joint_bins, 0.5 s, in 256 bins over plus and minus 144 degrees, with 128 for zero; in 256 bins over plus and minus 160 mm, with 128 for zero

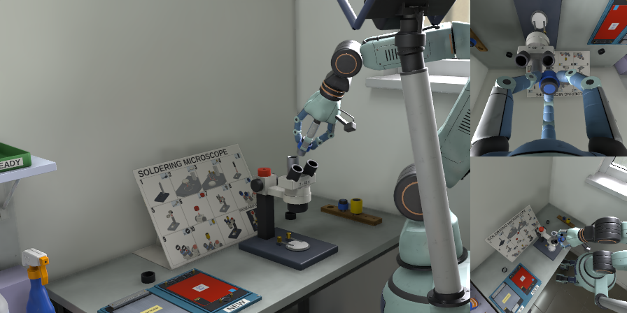R joints -3 -43 133 -14 54 -29, 251 -38 334, 46 -17 -87, 74 62 27, 27, tips 0 -21 147, 19 11 146, -19 11 146. Torso joints 195. Base. Camera -146 1405 673, 37 -90 -24, -93 -37 -4

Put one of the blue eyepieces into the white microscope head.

127 128 130 127 126 129 23 128 128 128 128 128 128 128 128 128 128 128 128 128
